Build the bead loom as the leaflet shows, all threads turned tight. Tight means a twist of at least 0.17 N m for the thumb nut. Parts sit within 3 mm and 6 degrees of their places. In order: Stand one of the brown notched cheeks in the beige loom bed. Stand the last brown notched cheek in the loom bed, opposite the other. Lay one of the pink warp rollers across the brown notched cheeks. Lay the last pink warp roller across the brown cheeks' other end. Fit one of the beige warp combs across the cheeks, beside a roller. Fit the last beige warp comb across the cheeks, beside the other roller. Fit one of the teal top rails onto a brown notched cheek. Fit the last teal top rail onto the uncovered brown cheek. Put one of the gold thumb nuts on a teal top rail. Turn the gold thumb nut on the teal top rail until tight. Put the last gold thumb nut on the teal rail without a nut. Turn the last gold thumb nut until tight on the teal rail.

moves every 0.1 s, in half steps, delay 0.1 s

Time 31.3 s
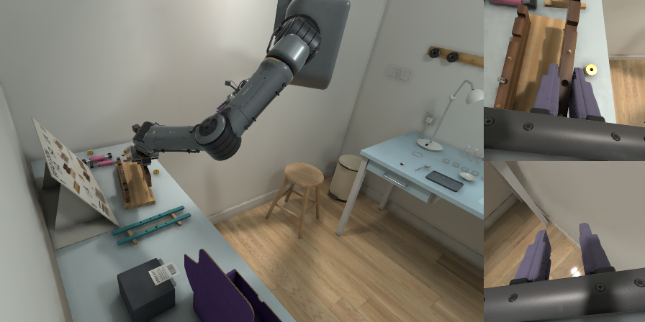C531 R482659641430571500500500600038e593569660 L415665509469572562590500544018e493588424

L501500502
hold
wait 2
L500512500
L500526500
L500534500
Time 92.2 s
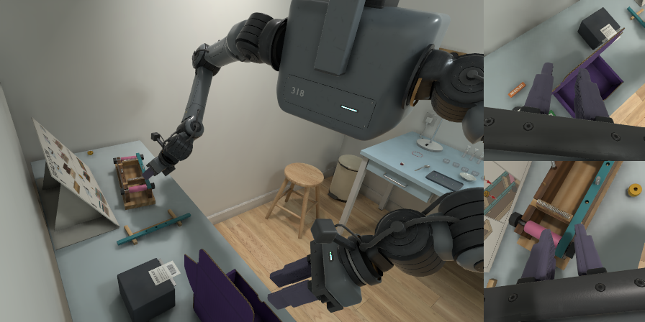C531 R429664481440575527542500591027e471565535 L523606328431571512517500599030e645566320

R523508464500468500500e454494464
R527512465499466498500
R528512462500466500500
R526510461500466500500
R527510458500464500500
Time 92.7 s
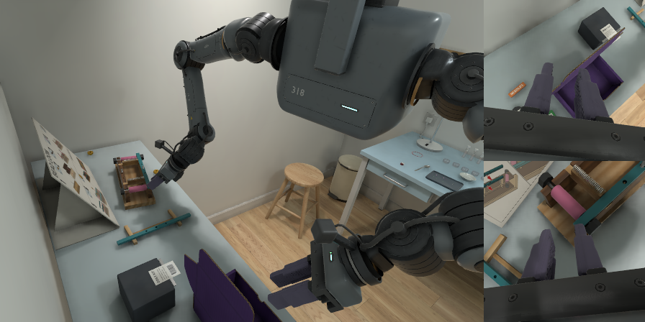C531 R435666471435575507511500599027e459564525 L523606328430571512517500599030e645566321

R525510457500464500500
R528510456500464500500
R528510456500464500500
R527510458500464500500
R527510458500464500500
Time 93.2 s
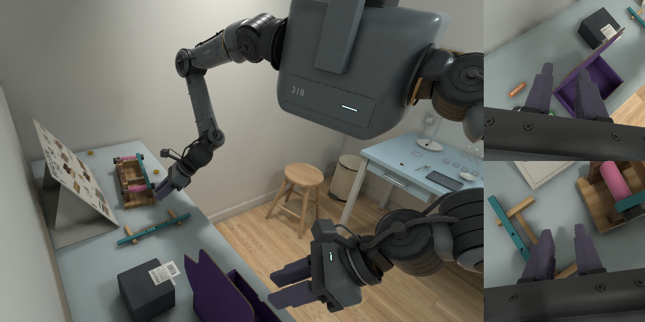C531 R443669459436575485476500597027e461569524 L523606328431571512517500599030e645566321

R529510458500464500500
R527508458500466500500
R526508461500468500500
R522508470499474498500
R515506481499482498500
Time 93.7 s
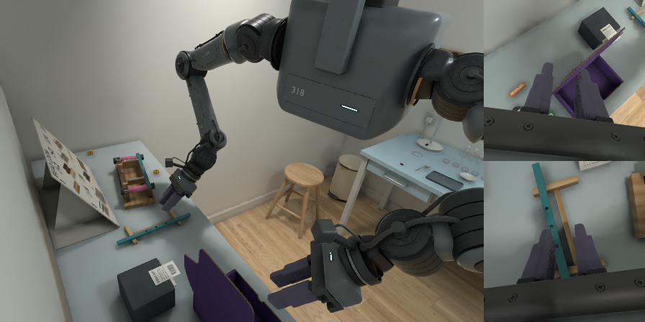C531 R450672447444575465446499584027e461570523 L523606328430571512517500599030e645566321

R507502488500490500500
R503500495498496501500
hold
hold
R489512493
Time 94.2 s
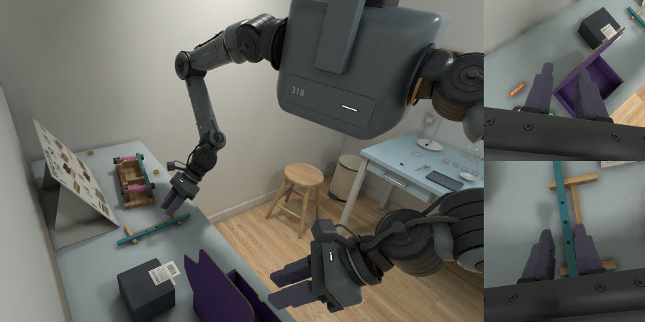C531 R453673444448575459438500579027e461570523 L523606328430571512517500599030e645566321

R481526485502500499500
R475536478
R473540479
R476536482
R481526485
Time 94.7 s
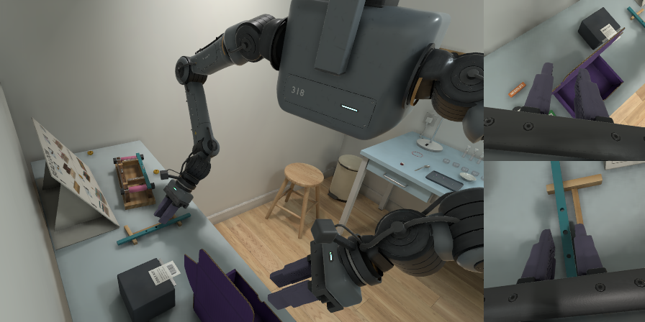C531 R447680440448575460438500579027e462575520 L523606328431571512517500599030e645566321

R484520488
R489516491
R494508495
hold
hold
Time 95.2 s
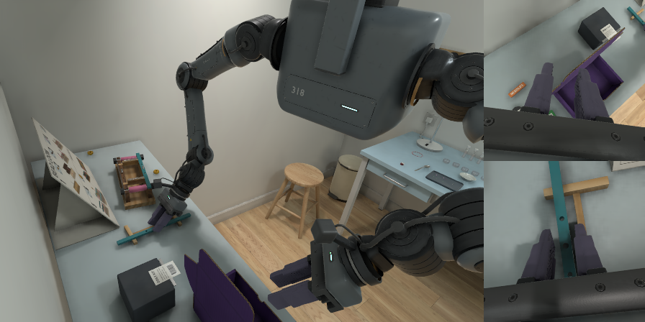C531 R443685437448575460438500579027e462579518 L523606328430571512517500599030e645566321

R501500502500500500473
hold
R500500500
hold
hold
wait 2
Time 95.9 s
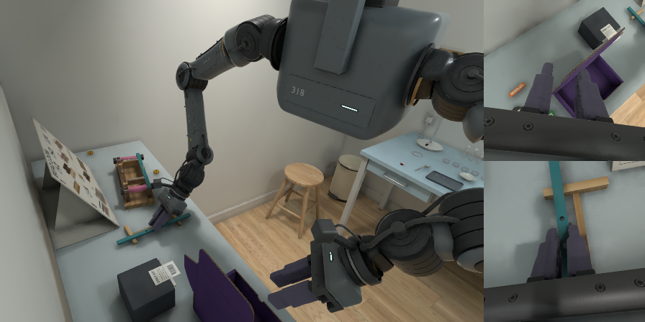C531 R443685437448575460438500579013e462579518 L523606328430571512517500599030e645566321

hold
R500478500
R499452504500502500500
R494428521500510500500
R492414536500520500500
R490410549500528500500
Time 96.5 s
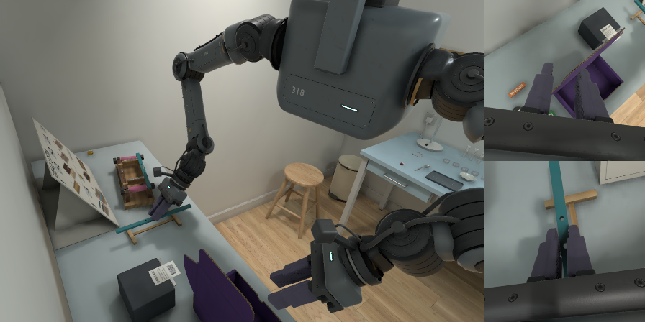C531 R443673440446576463443500582013e459572520 L523606328430571512517500599030e645566321

R487410554498532501500
R484418557500536500500
R480430558500538500500
R475446556501538502500
R469460551501538502500
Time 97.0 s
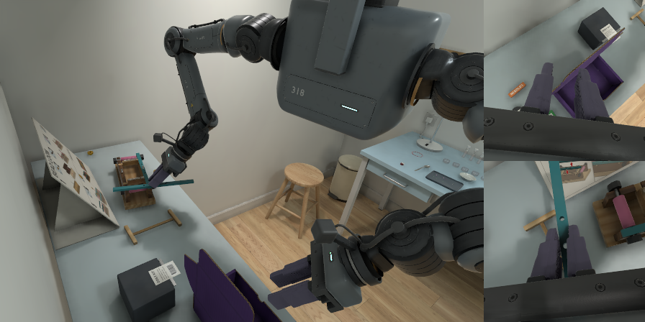C531 R439651455438576481472501596013e452552523 L523606328430571512517500599030e645566321

R468476547500538500500
R467486543500536500500
R473490535500528500500
R481494529500522500500
R485496526499520498500
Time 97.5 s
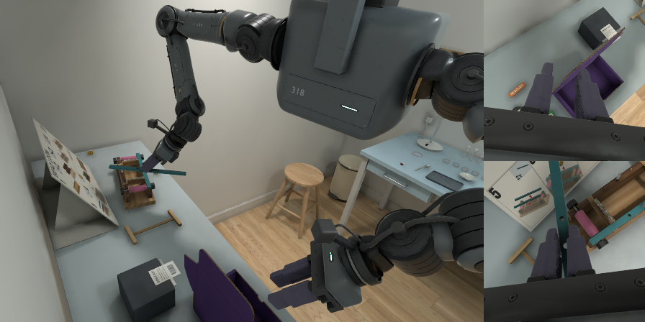C531 R430645467434575501503500600013e447537520 L523606328430571512517500599030e645566321

R485496526499522498500
R482494530502522499500
R482496530502522499500
R482496530499524498500
R477494536499528498500
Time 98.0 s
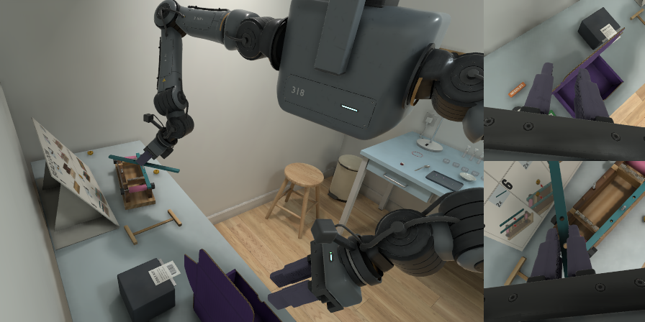C531 R425643474436575514523501597013e446534519 L523606328430571512517500599030e645566321

R472492544502534499500
R468490547502538499500
R468492547502538499500
R470496545500538500500
R468502541500538500500
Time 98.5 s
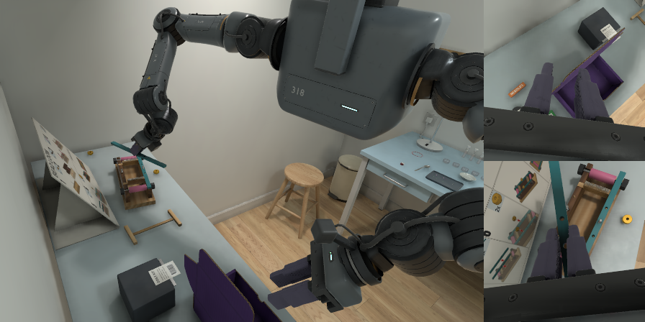C531 R417641486444576535553500585013e445539518 L523606328430571512517500599030e645566321

R463518538500538500500
R458534536500536500500
R455550530500536500500
R451562525500536500500
R454568520500532500500
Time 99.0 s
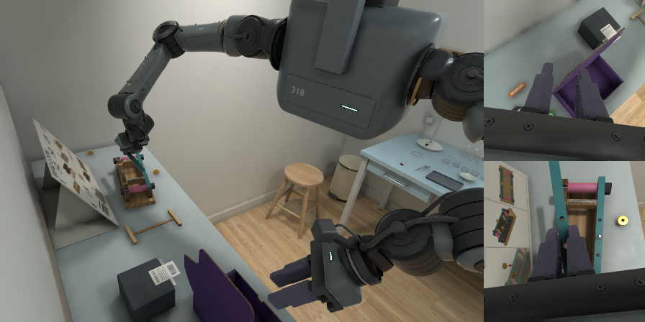C531 R405649496460576552580500560013e445548515 L523606328430571512517500599030e645566321

R458568519500528500500
R472556512500518500500
R487542504500508500500
R496524501
hold
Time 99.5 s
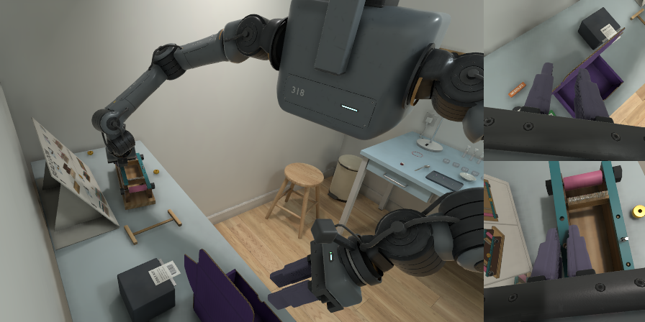C531 R397665499472576559590499544013e446564508 L523606328431571512517500599030e645566321

hold
R499504498
R499512498
R499516498
R498516501
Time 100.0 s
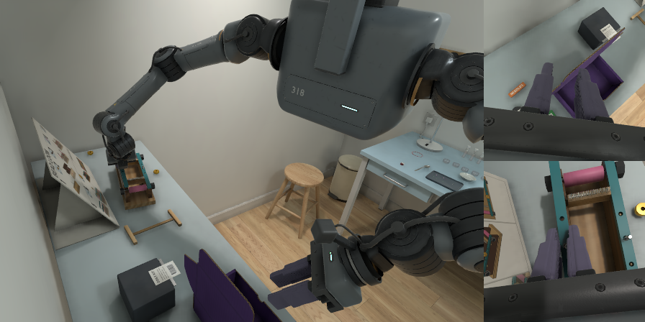C531 R397667499471576559590499544013e446566507 L523606328430571512517500599030e645566321

R498516501
R500516500
R499512498
R499508498
R499504498
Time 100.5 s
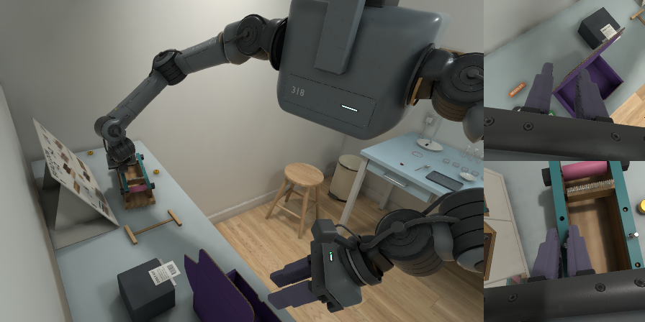C531 R397671499471576559590499544013e447568506 L523606328431571512517500599030e645566321

R500502500
R502502499
R502504501
R501504502
R499504502
hold
R498506501
hold
R500508500
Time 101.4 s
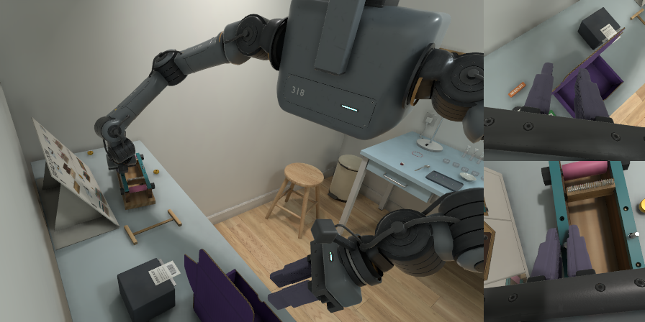C531 R397671499472576559590499544013e447569506 L523606328430571512517500599030e645566321

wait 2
R501504502
R501500502
hold
R502500501
R502502501
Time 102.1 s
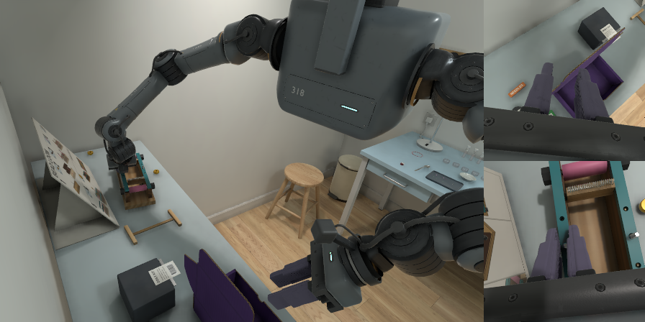C531 R397671499471576559590500544013e447569506 L523606328430571512517500599030e645566321

hold
R500502500
hold
R498502499
R498504499
hold
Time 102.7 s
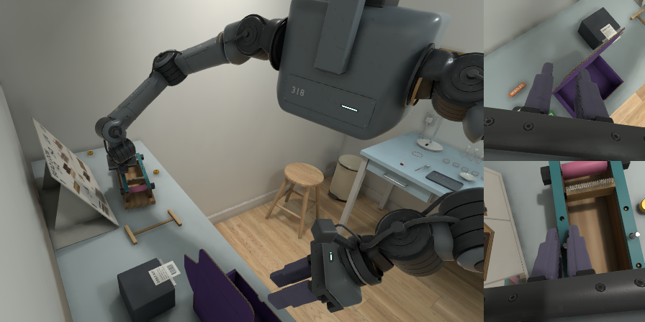C531 R397672499471576559590499544013e447569506 L523606328430571512517500599030e645566321

hold
hold
R500502500
R500504500
R500504500
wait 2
R500502500500500500514
hold
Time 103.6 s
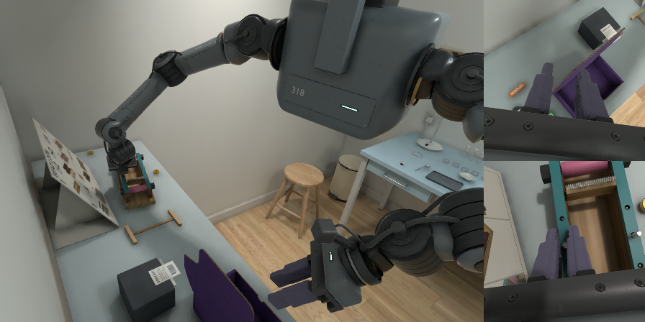C531 R397672499471576559590499544013e447569505 L523606328430571512517500599030e645566321

hold
hold
hold
hold
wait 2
R503480495
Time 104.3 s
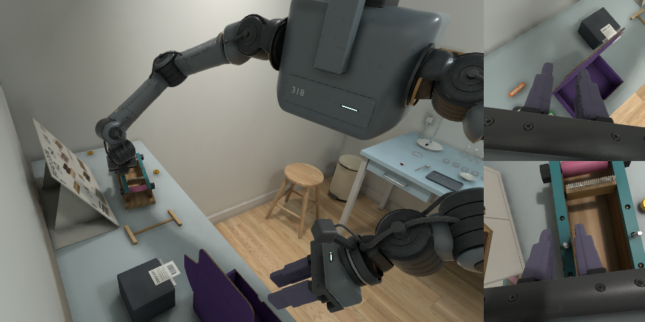C531 R397673499471576559590499544027e447570505 L523606328430571512517500599030e645566321

R507458489500500500513
R517442493500496500500
R532436503500490500500
R550456529501480502500
R567482549502472501500
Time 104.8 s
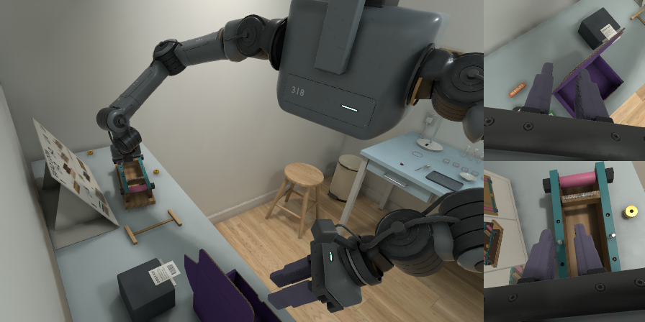C531 R403659499467576557587500550034e446561510 L523606328430571512517500599030e645566321

R576498557502466501500
R570506552501466502500
R562514546501468502500
R553522538501468502500
R543530531501472502500
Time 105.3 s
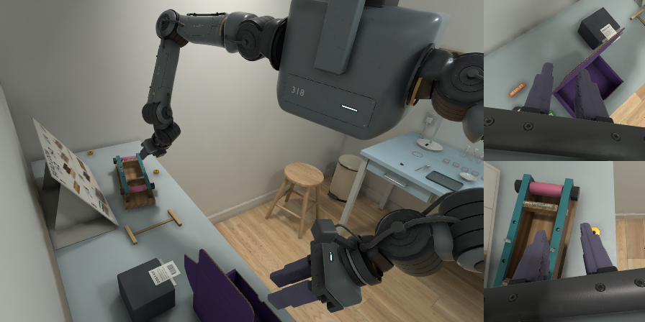C531 R421661513449574545567501574040e447541520 L523606328430571512517500599030e645566321

R532534524501474502500
R529536519501476502500
R527540519501476502500
R524544518501474502500
R521536513501476502500
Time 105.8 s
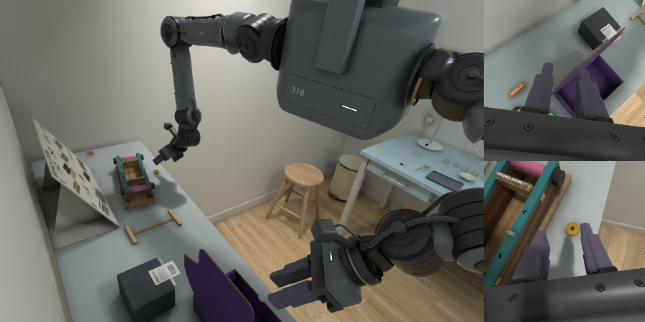C531 R431671520439572533547500588040e450543523 L523606328430571512517500599030e645566321

R513526509499482502500
R505514503
R502506499
hold
hold
